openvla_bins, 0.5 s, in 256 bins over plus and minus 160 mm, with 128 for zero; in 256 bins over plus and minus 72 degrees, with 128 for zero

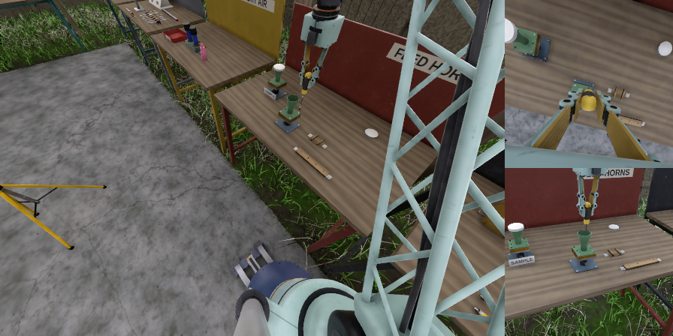R 263 -418 802, 3 52 85, 71 59 -39, 30. Camera 710, 0 -55 -84

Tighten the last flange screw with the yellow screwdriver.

120 110 139 128 86 64 0
